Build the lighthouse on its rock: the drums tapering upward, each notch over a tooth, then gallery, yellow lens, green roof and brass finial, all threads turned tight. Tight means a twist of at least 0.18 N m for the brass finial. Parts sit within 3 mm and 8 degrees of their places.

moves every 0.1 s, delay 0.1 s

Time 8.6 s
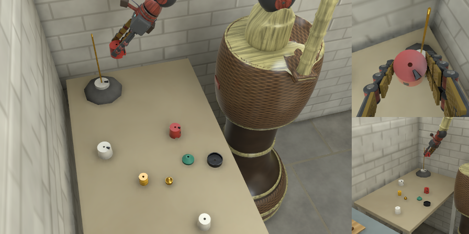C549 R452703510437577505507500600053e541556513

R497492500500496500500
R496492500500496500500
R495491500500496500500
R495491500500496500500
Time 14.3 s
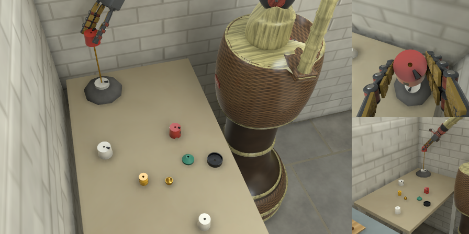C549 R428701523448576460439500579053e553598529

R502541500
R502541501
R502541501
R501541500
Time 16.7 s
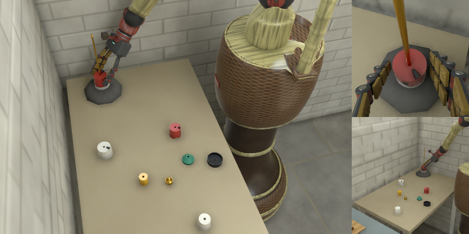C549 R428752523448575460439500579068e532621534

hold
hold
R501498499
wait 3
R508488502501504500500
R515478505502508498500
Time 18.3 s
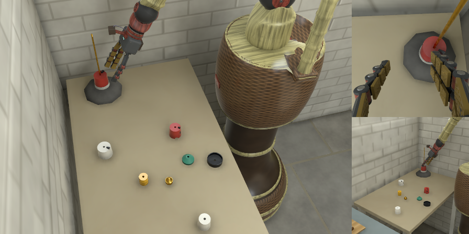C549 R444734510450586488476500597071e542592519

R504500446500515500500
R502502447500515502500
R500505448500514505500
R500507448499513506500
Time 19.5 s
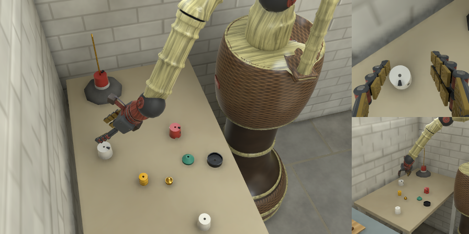C549 R443745445437574525537500593071e536614473

R501504492
R500500499499500501500
R501498502
hold
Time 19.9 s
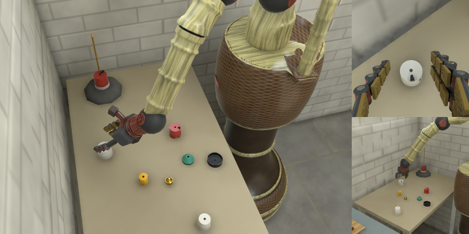C549 R443748439436572529541500591071e535619468

hold
hold
R500498501
R500498502
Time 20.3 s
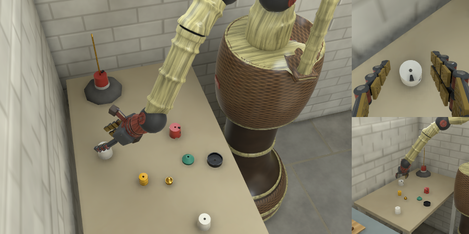C549 R443748440436572528540500591071e535619468

hold
hold
hold
R498509502
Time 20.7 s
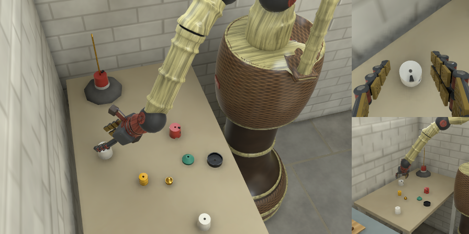C549 R443748440436572528540500591071e535619468

R496521502
R496528503
R498526502500500500500
R500519502
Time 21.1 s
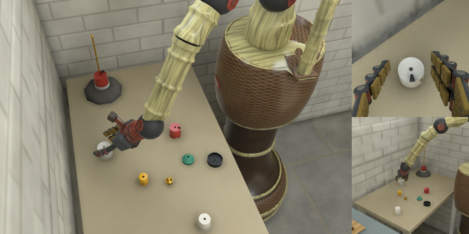C549 R441758440436572528541500591071e533625466

R500511502
R501504502
hold
hold
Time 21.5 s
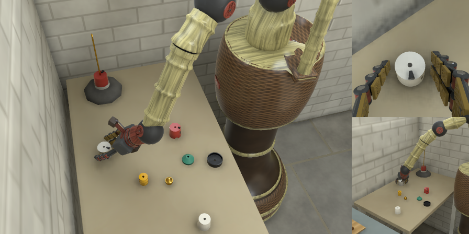C549 R441763440436572528541500591071e531630465

R501498501500500500460
R500498501500500500460
R500498501500500500460
R501498501
R501498501500500500460
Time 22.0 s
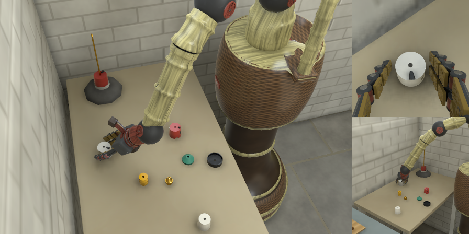C549 R440763440436572529541500591063e531630465

R501498501500500500460
R501498501499500500460
R501498501499500500490e504512504
R501499501500500500490
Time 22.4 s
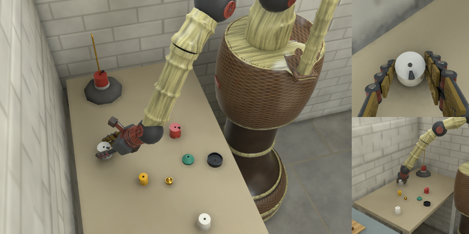C549 R440763440437572528541500591050e531630465

R501499501500500500490
hold
hold
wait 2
R501486503e503497504
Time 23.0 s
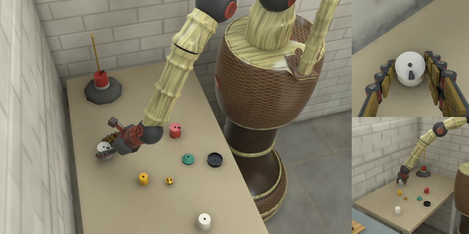C549 R440763440437572529541500591049e532631466

R500473504e506487508
R498458508
R497451514
R495451522500501500500
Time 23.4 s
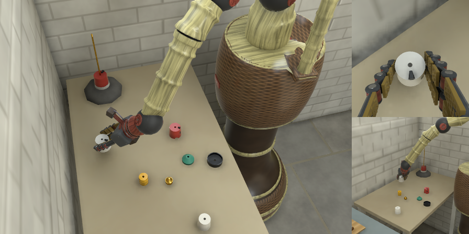C549 R440751443436572528540500592049e535624470

R492453529
R490457534501502500500
R489459537
R489460539
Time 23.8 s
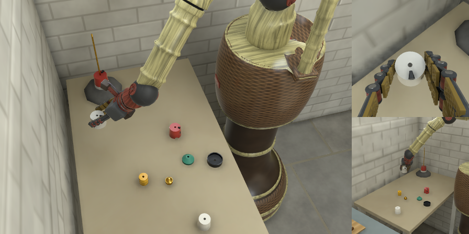C549 R437733455437572529542500591049e538609479

R490461540500502501500
R491461539
R491461538e508481522
R491461539501502500500
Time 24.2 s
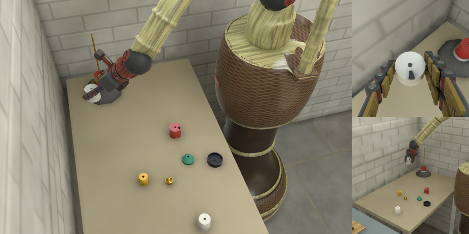C549 R432717472437572529543501590049e541597490

R491462540
R490463540500502500500
R490465542
R491466543
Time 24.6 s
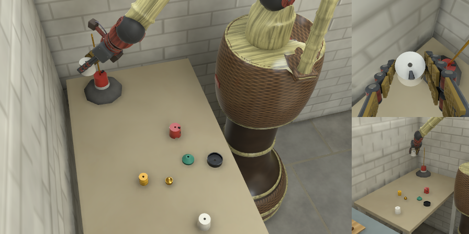C549 R428701489438572531545500589049e546587500

R491467545501502500500
R491471546
R492477547500502500500
R493484546
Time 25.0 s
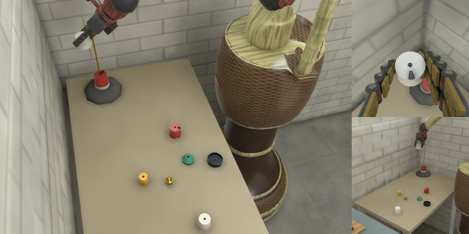C549 R424689508439572532546500589049e549579508

R494489542
R496494532501501501500
R499499522
R500499511
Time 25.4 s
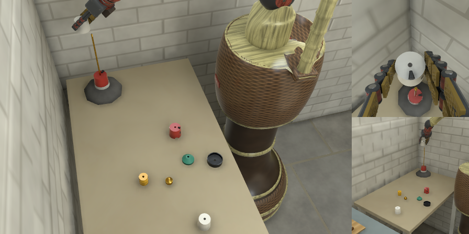C549 R422686524439572533547500588049e549576514

hold
R501498500
hold
hold
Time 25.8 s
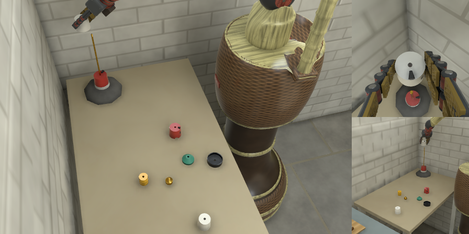C549 R421686526439572533547500588049e549576515

hold
R506498499
R510499496e504503499
R514500494e507503498
R515500494
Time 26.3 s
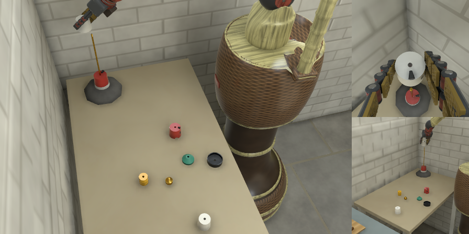C549 R423686525438572533547500588049e551576514

R513500495
R510503496
R506504498
R503502500
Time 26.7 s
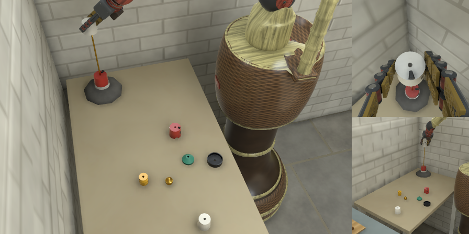C549 R428688522438572533547500588049e554577514

R501502501
R501502501
R502503501
R501503501
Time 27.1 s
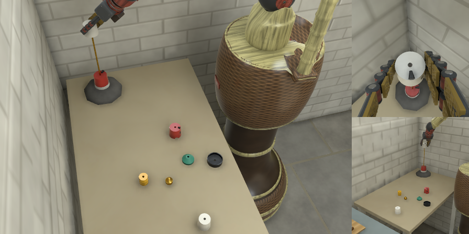C549 R429690522439572533547500588049e554578514

R501504501
R501505501
hold
hold
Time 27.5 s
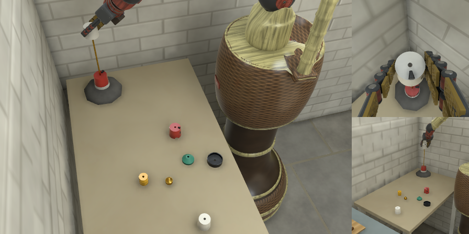C549 R429692522439572533547500588049e553579514

R502498501
hold
hold
hold
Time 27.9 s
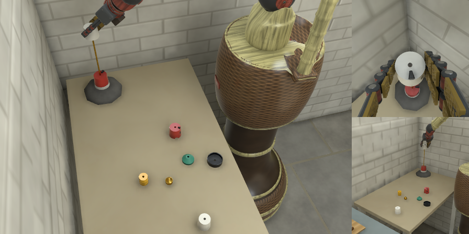C549 R429692522439572533547500588049e553579514

R501509501
R501521501
R501532501
R501536501
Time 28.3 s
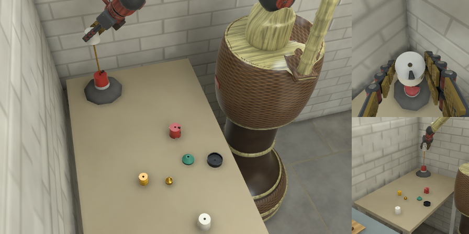C549 R429699522439572533547500588049e551582513

R502540501
R502540501
R502540501e479523496
R502540501e473519495
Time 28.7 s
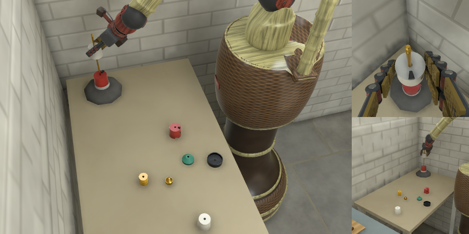C549 R429717522439572533548500588049e546593512

R502540501e473520495
R502539501e474521496
R502531501e478518496
R502523501e481514497
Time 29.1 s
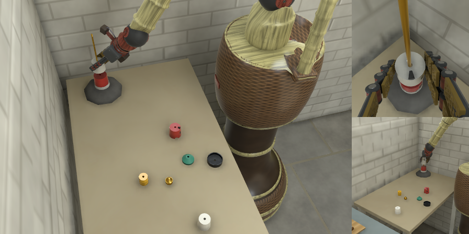C549 R429734522438572533547500588049e536601510

R502516501e486511498
R502509501
R502503501
R502502501
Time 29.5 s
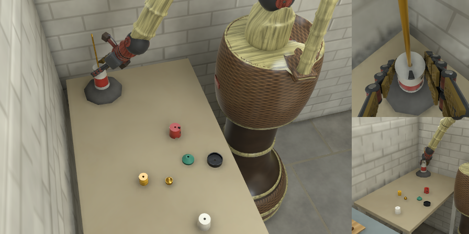C549 R429740522438571533547500588049e531606510

hold
hold
R502503501499500499513
hold
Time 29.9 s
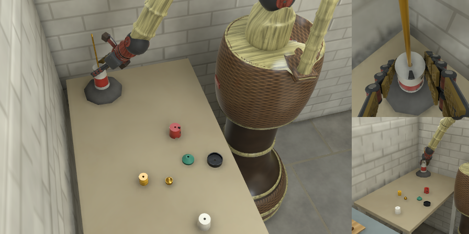C549 R429740522438571533547500588049e531606509

hold
hold
hold
hold
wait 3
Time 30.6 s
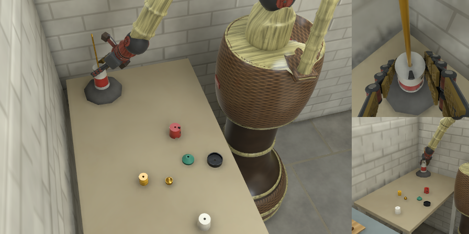C549 R429740522439572533547500588050e530605509

hold
hold
R502497501
hold
